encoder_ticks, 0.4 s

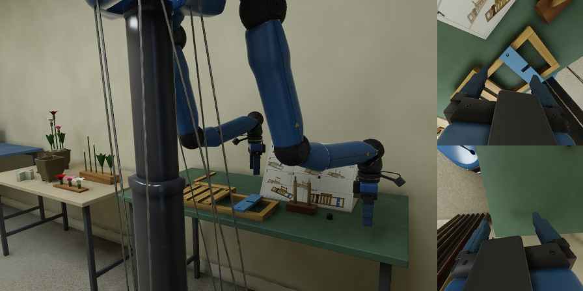R joints 15 9 81 0 -90 -130, 480 -319 892, 0 0 -100, 90 43 0, 94. L joints -6 5 99 -1 -105 -32, 465 177 967, 0 1 -100, -61 -79 -1, 94. Torso joints 841. Base. Camera -507 -740 1306, 63 76 -17, 77 -64 -2
2214,2154,2966,2049,1026,568,94,1979,2109,3175,2041,858,1687,94,841,0,0,2048

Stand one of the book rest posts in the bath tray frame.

2214,2153,2966,2049,1025,567,94,1853,2223,3048,2046,877,1695,94,841,0,0,2048
